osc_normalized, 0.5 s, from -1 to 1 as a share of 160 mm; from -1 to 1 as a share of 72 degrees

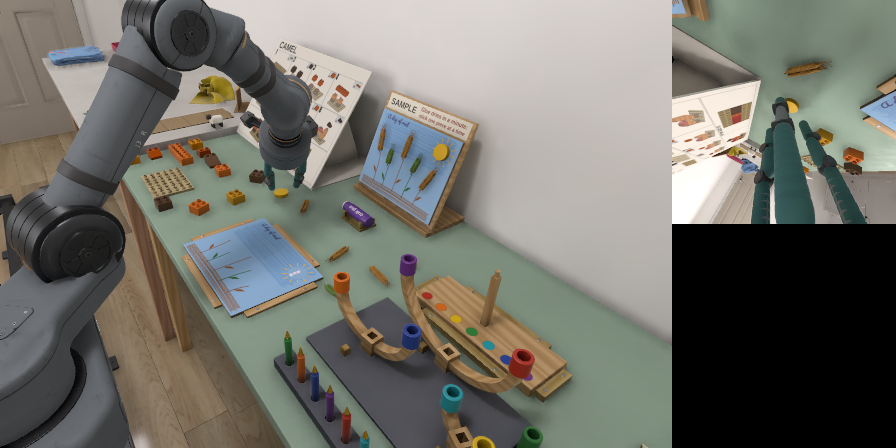R 601 382 794, 24 57 -79, -30 -73 -62, 50. Base. Camera 179 -456 1276, 47 69 -55, 83 -56 1

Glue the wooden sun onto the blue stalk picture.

[-0.021, 0.077, -0.053, 0.002, -0.002, -0.003, 0.22, 0.000, 0.000, 0.000]
